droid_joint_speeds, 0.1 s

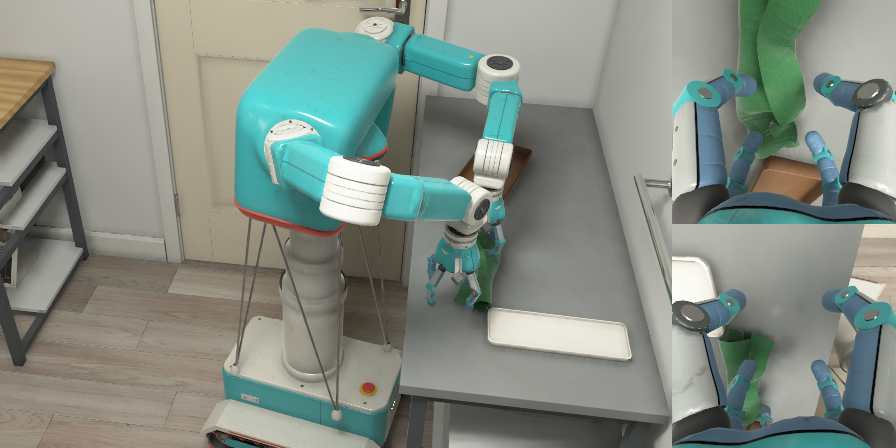R joints 112 76 -114 126 -79 63 96, 381 -283 87, -2 0 -100, -83 55 2, 81, tips 0 -48 123, 47 0 123, 0 47 123, -47 0 123. L joints 97 9 -77 77 -89 87 -36, 401 -87 66, -1 2 -100, -55 -83 -1, 65, tips 0 40 123, 38 0 123, 0 -38 123, -38 0 123. Torso joints 332. Base. Camera 514 -1454 1114, -24 76 -60, 95 32 2

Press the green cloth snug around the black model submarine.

[0.00, 0.00, 0.00, 0.00, 0.00, 0.00, 0.00, 0.35, 0.000, 0.000, 0.000, 0.000, 0.000, 0.000, 0.000, 0.000, 0.000, 0.000, 0.000, 0.000, -0.06, -0.03, -0.06, -0.01, -0.06, -0.06, 0.00, 0.45, 0.000, 0.039, 0.002, 0.062, 0.000, 0.004, 0.000, -0.063, 0.004, -0.061, 0.000, 0.004, 0.000, 0.000, 0.000, 0.00]
